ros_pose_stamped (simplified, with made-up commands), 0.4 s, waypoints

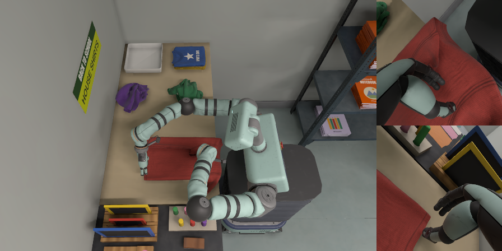R 647 23 868, 0 0 -100, 5 100 0, 34, tips 13 16 105, 18 63 105, 3 63 105. L 344 6 845, -1 38 -93, -3 93 38, 34, tips 13 -16 104, 18 -62 106, 4 -63 105. Base. Camera 424 539 2129, 1 -52 -86, -100 0 -1
right_pose: {position: {x: 0.6474, y: 0.0234, z: 0.8675}, orientation: {x: 0.027, y: 1.000, z: -0.002, w: 0.001}}
right_gripper: {position: 0.0338}
right_thumb: {thumb_x: 0.0129, thumb_y: 0.0161, thumb_z: 0.1045}
right_index: {index_x: 0.0175, index_y: 0.0625, index_z: 0.1050}
right_middle: {middle_x: 0.0032, middle_y: 0.0626, middle_z: 0.1050}
left_pose: {position: {x: 0.3436, y: 0.0063, z: 0.8446}, orientation: {x: 0.017, y: -0.981, z: -0.192, w: 0.004}}
left_gripper: {position: 0.0336}
left_thumb: {thumb_x: 0.0130, thumb_y: -0.0163, thumb_z: 0.1042}
left_index: {index_x: 0.0180, index_y: -0.0624, index_z: 0.1056}
left_middle: {middle_x: 0.0039, middle_y: -0.0627, middle_z: 0.1052}
base: {forward: 0.0000, left: 0.0000, turn_left: 0.000}

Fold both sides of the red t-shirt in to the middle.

right_pose: {position: {x: 0.6480, y: 0.0279, z: 0.8616}, orientation: {x: 0.018, y: 1.000, z: -0.002, w: 0.000}}
right_gripper: {position: 0.0337}
right_thumb: {thumb_x: 0.0131, thumb_y: 0.0161, thumb_z: 0.1042}
right_index: {index_x: 0.0175, index_y: 0.0624, index_z: 0.1050}
right_middle: {middle_x: 0.0032, middle_y: 0.0632, middle_z: 0.1048}
left_pose: {position: {x: 0.3527, y: 0.0477, z: 0.8623}, orientation: {x: 0.011, y: -0.994, z: -0.110, w: 0.003}}
left_gripper: {position: 0.0341}
left_thumb: {thumb_x: 0.0128, thumb_y: -0.0158, thumb_z: 0.1043}
left_index: {index_x: 0.0179, index_y: -0.0630, index_z: 0.1052}
left_middle: {middle_x: 0.0038, middle_y: -0.0634, middle_z: 0.1052}
